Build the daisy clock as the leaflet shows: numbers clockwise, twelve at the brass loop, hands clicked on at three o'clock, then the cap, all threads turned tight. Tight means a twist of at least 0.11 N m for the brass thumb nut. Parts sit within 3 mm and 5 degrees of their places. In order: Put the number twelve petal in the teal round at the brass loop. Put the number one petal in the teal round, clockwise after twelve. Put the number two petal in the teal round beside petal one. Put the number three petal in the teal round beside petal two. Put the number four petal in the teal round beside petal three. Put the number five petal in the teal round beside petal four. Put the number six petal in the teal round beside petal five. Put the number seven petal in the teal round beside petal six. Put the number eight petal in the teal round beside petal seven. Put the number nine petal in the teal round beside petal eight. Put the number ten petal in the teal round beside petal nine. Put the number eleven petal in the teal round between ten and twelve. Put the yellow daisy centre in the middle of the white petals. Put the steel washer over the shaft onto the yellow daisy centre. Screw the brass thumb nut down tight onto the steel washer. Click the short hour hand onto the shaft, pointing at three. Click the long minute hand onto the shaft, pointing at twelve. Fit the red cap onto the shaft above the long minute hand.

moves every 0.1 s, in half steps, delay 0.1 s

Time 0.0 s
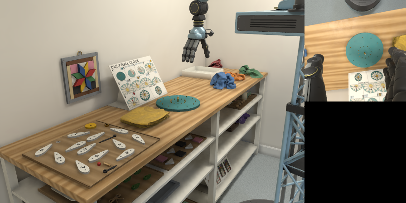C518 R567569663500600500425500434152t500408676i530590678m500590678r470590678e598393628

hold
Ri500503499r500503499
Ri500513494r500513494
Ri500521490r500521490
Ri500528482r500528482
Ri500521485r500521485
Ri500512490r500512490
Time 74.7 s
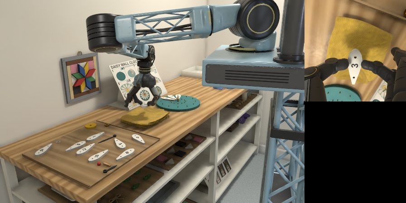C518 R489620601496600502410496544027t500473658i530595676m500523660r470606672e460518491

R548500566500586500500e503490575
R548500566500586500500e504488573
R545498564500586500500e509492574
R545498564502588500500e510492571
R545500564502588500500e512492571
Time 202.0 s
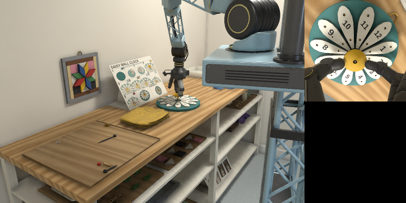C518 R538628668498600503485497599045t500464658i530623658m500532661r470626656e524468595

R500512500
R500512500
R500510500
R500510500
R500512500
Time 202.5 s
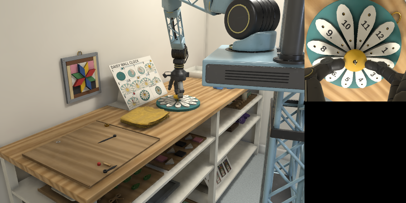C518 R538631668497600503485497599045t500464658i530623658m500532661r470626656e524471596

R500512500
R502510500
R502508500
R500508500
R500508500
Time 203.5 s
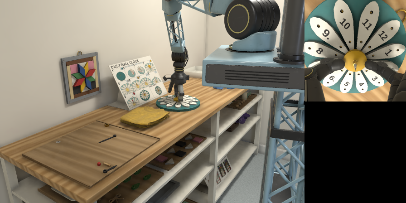C518 R538635668497600503485497599044t500464658i530623658m500532661r470626656e525473598

hold
Rt500504499i500501499m500494498
Rt500501500i500499500m500499500
Rt500500501i500499500m500501500
Rt500499502i500500501
Rt500498503i500501500m500502500
Rt500498503m500502500
Rt500497504i500500499m500502500
Ri500500499
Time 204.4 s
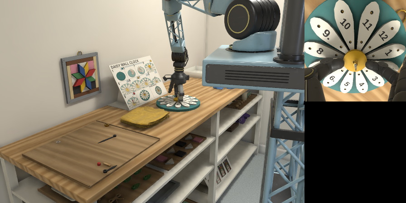C518 R538635668497600503485497599048t500462661i530621660m500534661r470626656e525473598

R500492500t500499502i500500499m500501500
R500478500t500501499i500501499m500503503
R498452498t500501498i500502498m500502503r500499501
R495422495t500501497i500504496e490440469
R475416474t500500498e477430456
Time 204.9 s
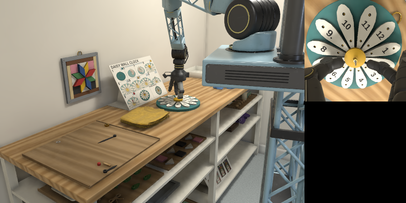C518 R538629667497600503485497599052t500462662i530616664m500537663r470625656e525470596

R443438440500498500500e460436443
R417468412500496500500i500506495e446448435
R408488404500496498500
R405496403500496498500m500500499
R407500402498496498500i500505496
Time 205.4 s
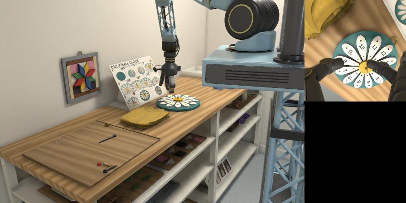C518 R521618650497600504483496598052t500462661i530618663m500537664r470625657e515454582

R407500404498494500500i500505496
R407500402498494500500i500505496
R405500403500494498500i500504496e440488426
R405500403500494498500e437492419
R405502405500494500500e443494420
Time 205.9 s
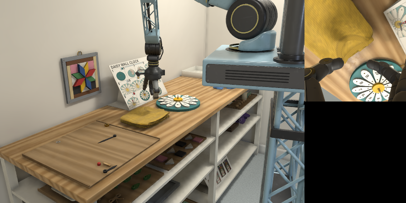C518 R497617625498600503478496597052t500461660i530623659m500537663r470625657e502449566

R406500407500494500500e447496421
R406500409500494500500e449498418
R402500407500494500500
R400500410500494498500
R397500414500494498500
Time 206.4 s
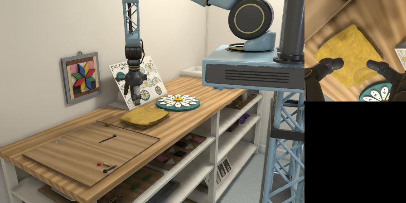C518 R472618601498600504473496596052t500461661i530624657m500537663r470625657e488448544

R396500417498494500500
R394500419500494500500
R395500421500494500500e461524408
R390500420500494500500e464530409
R391500422500494500500e469532416
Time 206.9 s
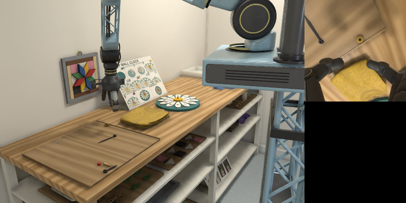C518 R445618580499600503468496595052t500461661i530624657m500537663r470625657e476452521

R391500426500494500500e472534420
R391502424500494500500e475538425
R389500424500494502500e478540429
R391502424500494502500e479544435
R391502426
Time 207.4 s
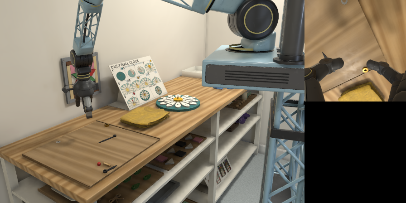C518 R413618558499600503463496593052t500461661i530624657m500537663r470625657e468465496

R391512424500496500500
R393526425500496500500
R408546437500496502500
R432566454500496502500
R460570473
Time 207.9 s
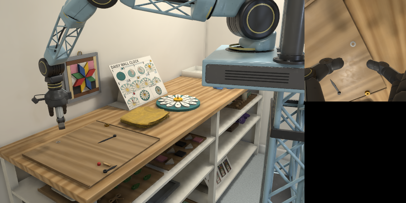C518 R390625542499600504460496592052t500461661i530624657m500537663r470625657e463479488

R484556491
R498534500
R503514504
hold
hold
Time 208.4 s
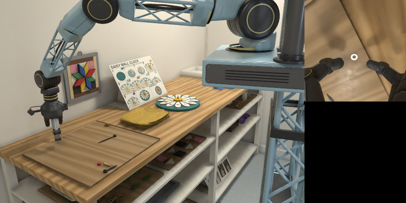C518 R386635540499600503460496591052t500461661i530624657m500537663r470625657e461491489

hold
hold
R502504500t500502497m500498497
R502506500t500505497m500494497
R502510500t500509498m500491498
R500508502t500511499m500489499e499510496
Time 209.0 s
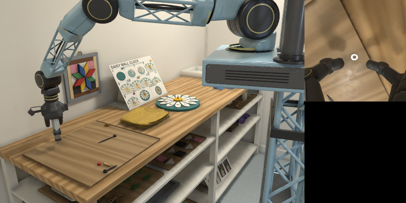C518 R387636540499600503460496591048t500463659i530624657m500535661r470625657e461491489

R502510502m500489500
R502510500t500506500m500495500
R502510500t500504500m500495500
R500510500t500502500
R500510500t500502500
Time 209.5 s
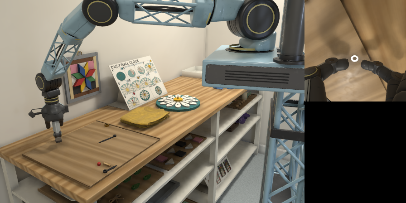C518 R387638540499600503460496591026t500474658i530624657m500523660r470625657e461493488

R500508500t500498500m500499500
R500508502t500501499i500498502m500496499r500498502
R500508500t500501500i500501500m500500501r500500501
Rt500502499m500499499
Rt500502500m500502500
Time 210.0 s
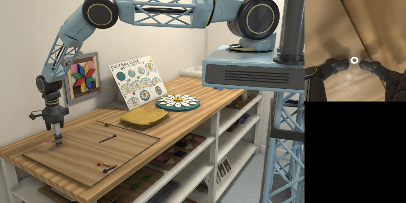C518 R387641540499600503460496591021t500475658i530624657m500519660r470624657e461495489

Rt500502500m500501500
Rr500501499
hold
R500502500
R500504500
R500504502
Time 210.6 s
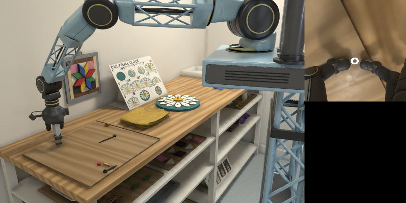C518 R387641540499600503460496591020t500477658i530624658m500520660r470623658e461495489

R500504502
R500504500
R500506500
R500506500
hold
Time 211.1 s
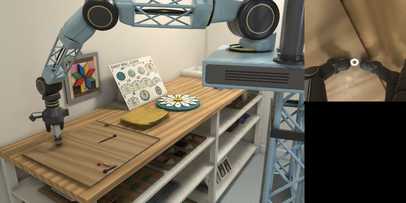C518 R387642540499600503460496591020t500477657i530624658m500520660r470623658e460496489

R500500500
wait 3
Rt500500501
hold
R502500502t500502500m500498500
Rt500505500m500495500
hold
R500500500t500504500m500495500
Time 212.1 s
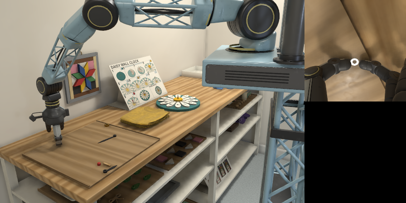C518 R387642540499600503460496591015t500480658i530624658m500518660r470623658e460496489

Rt500503500m500495500
Rt500499500i500501499m500499500
Rt500501499i500499501m500496498r500499500
R500502500t500501498i500495504m500495496r500495504
Rt500503499i500492506m500494497r500493506
Rt500503499i500492507r500494505
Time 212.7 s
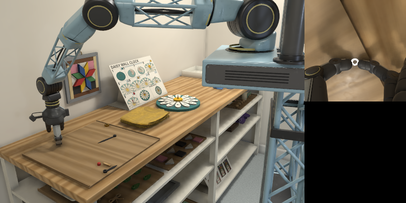C518 R387642540499600503460496591011t500481658i530620661m500515660r470617663e460496489

Ri500492506r500496503
R500502500i500492505
Ri500493505r500497502
Ri500494504
Ri500493504r500498501
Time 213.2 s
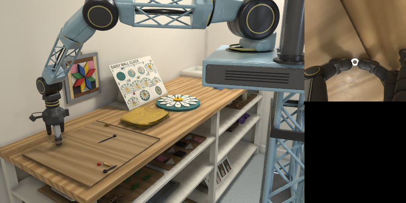C518 R387642540499600503460496591011t500481658i530609669m500515660r470612668e460496489

Ri500497502r500498501
Ri500498501r500497502
Ri500498501r500496502
Ri500498501r500496502
R500498500
R500486500i500498501r500496502
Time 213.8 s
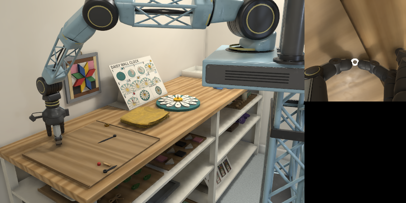C518 R387642540499600503460496591011t500481658i530603672m500515660r470605671e460496489

R502464502r500495502
R512432508
R529410521
R559414541
R587434560e523406524
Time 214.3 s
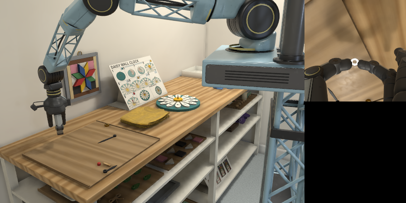C518 R391628543498600504460496591011t500481658i530602673m500515660r470600673e462485489

R606460573e522420538
R613478577e522432551
R614492579e520446561
R614498579e522456567
R614500579e523460573
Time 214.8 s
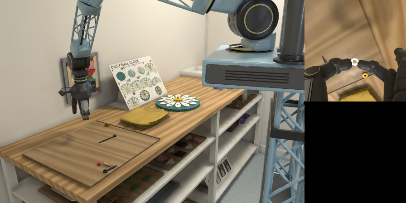C518 R418620561498600504460496591011t500481658i530602673m500515660r470600673e468464500

R614500579e526464578
R614500579e529466584
R614500579e534470587
R612500580e536472591
R610500582500502500500e541476594
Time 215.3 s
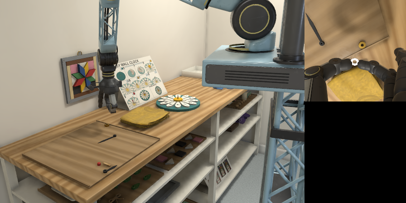C518 R447620582498600504460496591011t500481658i530602673m500515660r470600673e476454521

R609500584e545480595
R609500586e549486594
R605498587
R604498589
R602500594
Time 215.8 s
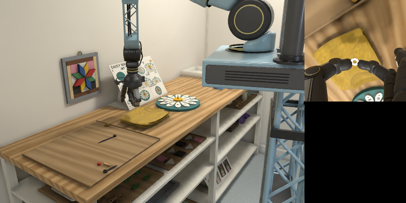C518 R475620603498600504460496592011t500481658i530602673m500515660r470600673e488449546

R601502596
R597500597e553508579
R597500597e551512573
R595500597
R597500599
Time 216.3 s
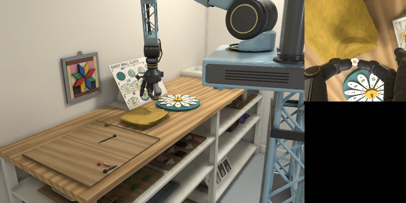C518 R501621628498600503460496592011t500481658i530602673m500515660r470600673e503449567

R595498599
R595498597
R595500597e555528558
R595502597
R587508591
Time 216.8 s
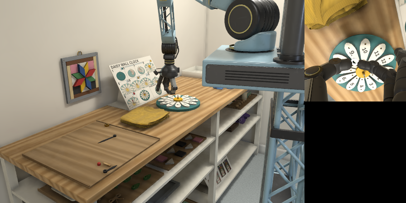C518 R525621653498600503460497592011t500481658i530602673m500515660r470600673e518455585

R574516577
R546526548
R520528520
R503518504
hold
